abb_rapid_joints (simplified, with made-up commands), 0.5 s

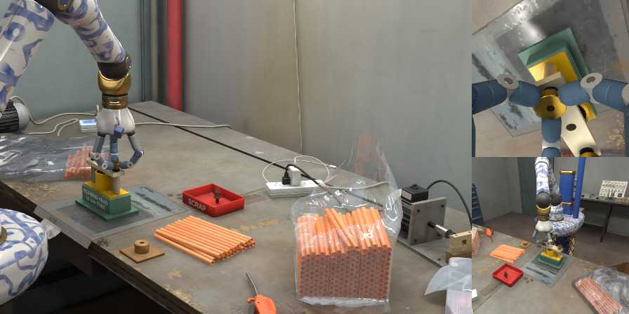R joints 4 30 30 105 -19 50 -89, 483 151 121, -1 1 -100, -55 83 1, 20, tips 0 -18 131, 16 7 131, -16 10 132. Torso joints 479. Base. Camera -387 -1312 718, 61 72 -32, 77 -64 2
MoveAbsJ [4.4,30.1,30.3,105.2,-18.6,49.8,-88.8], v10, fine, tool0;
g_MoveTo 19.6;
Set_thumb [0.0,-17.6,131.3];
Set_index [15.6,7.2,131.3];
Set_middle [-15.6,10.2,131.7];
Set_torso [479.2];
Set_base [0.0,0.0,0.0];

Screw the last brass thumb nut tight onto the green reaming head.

MoveAbsJ [-8.3,27.7,14.2,104.9,-8.7,48.6,-28.3], v150, fine, tool0;
g_MoveTo 4.8;
Set_thumb [0.0,-13.6,129.2];
Set_index [6.8,5.1,126.4];
Set_middle [-8.3,4.6,126.8];
